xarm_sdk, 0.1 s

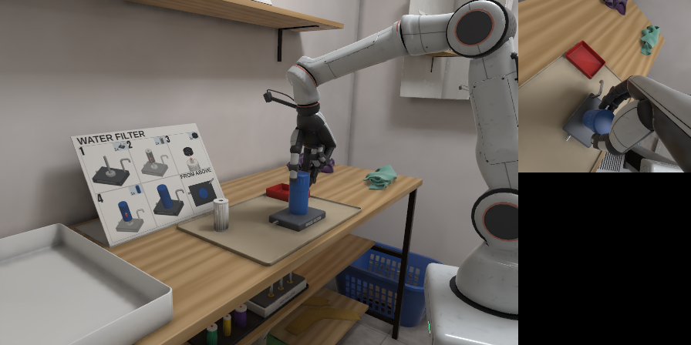R 538 -218 956, 6 38 -92, -21 -90 -38, 56, tips 21 27 177, 34 104 178, 9 105 178, -14 59 80, -31 59 72. Base. Camera 282 806 1240, 34 -91 -25, -93 -35 2
arm.set_servo_cartesian([537.6, -217.6, 955.9, -157.4, 1.4, -12.9])
arm.set_gripper_position(351)
arm.move_thumb(20.7, 26.8, 176.6)
arm.move_index(33.9, 103.8, 177.8)
arm.move_middle(8.5, 105.0, 177.8)
arm.move_ring(-14.1, 59.5, 79.9)
arm.move_little(-31.1, 59.3, 72.3)
base.move(0.0, 0.0, 0.0)

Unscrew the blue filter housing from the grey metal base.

arm.set_servo_cartesian([539.1, -217.7, 956.3, -157.1, 0.6, 12.2])
arm.set_gripper_position(255)
arm.move_thumb(23.7, 54.8, 171.3)
arm.move_index(32.7, 90.3, 174.9)
arm.move_middle(8.4, 90.9, 173.9)
arm.move_ring(-15.1, 61.4, 79.0)
arm.move_little(-30.5, 59.3, 72.0)
base.move(0.0, 0.1, 0.0)
